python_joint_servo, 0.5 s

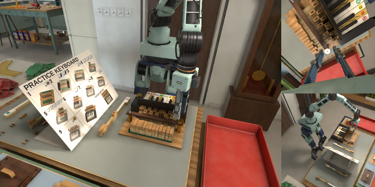R joints -39 50 -22 82 21 52 116, 556 242 132, 0 0 -100, -96 26 0, 40. Torso joints 437. Base. Camera 1150 294 579, -79 -30 -54, -35 94 0
arm.servo_j([-0.674, 0.865, -0.380, 1.434, 0.364, 0.916, 2.031])
arm.gripper.move(0.040)
torso.move(0.437)
base.move(0.000, 0.000, 0.000)

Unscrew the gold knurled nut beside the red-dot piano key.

arm.servo_j([-0.687, 0.895, -0.392, 1.403, 0.384, 0.915, 2.111])
